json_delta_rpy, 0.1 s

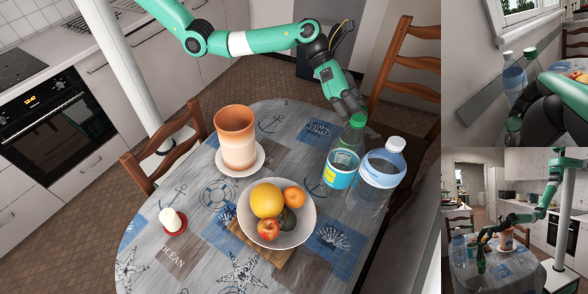R 902 151 223, 66 22 -72, 31 -95 0, 24, tips 21 36 153, 30 81 155, 6 80 154. Camera 993 -478 748, -50 43 -75, 76 63 -15

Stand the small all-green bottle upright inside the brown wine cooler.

{"arm": {"position": {"x": 0.0, "y": 0.0, "z": 7.8}, "grip": 0.07, "thumb": {"thumb_x": -0.1, "thumb_y": 2.4, "thumb_z": 0.0}, "index": {"index_x": 0.2, "index_y": -3.2, "index_z": -0.3}, "middle": {"middle_x": -0.9, "middle_y": -2.4, "middle_z": -0.5}}}
